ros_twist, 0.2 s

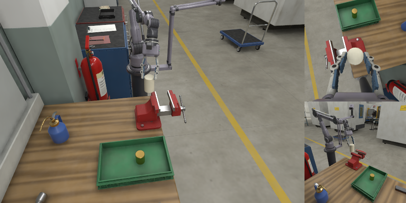R 373 24 1062, 48 -15 -86, -28 -96 1, 49. Camera 1154 -77 1555, -76 11 -64, 15 99 0

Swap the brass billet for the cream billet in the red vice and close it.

twist: {linear: {x: 0.113, y: 0.188, z: -0.018}, angular: {x: 0.00, y: 0.01, z: 0.30}}
gripper: {position: 0.039}
